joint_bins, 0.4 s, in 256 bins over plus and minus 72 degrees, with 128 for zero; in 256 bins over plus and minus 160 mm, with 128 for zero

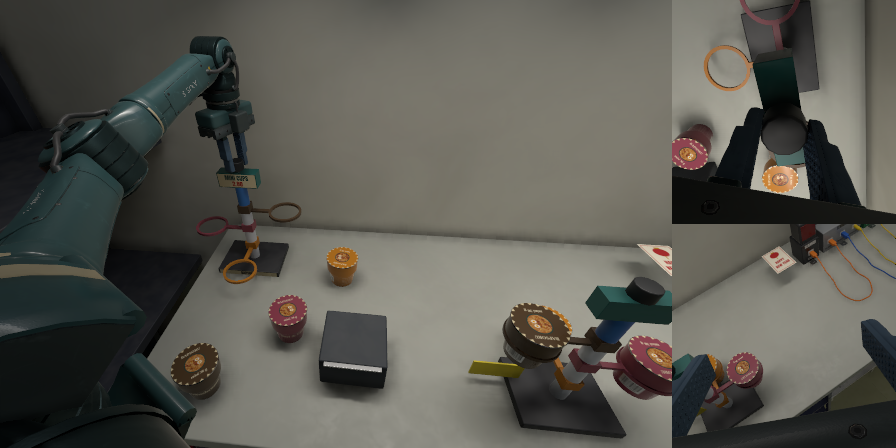R joints 126 85 -96 123 -102 68 37, 474 -350 1296, 82 6 -57, 8 -100 0, 110. L joints 89 60 -65 45 -107 106 79, 491 594 1140, 1 -1 -100, 99 11 1, 31. Torso joints 489. Base. Head 35 36. Camera 101 50 1432, 66 46 -59, 57 -82 0

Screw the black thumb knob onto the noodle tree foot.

128 128 128 128 128 128 128 255 129 130 125 130 131 127 40 0 128 128 128 128 128 128
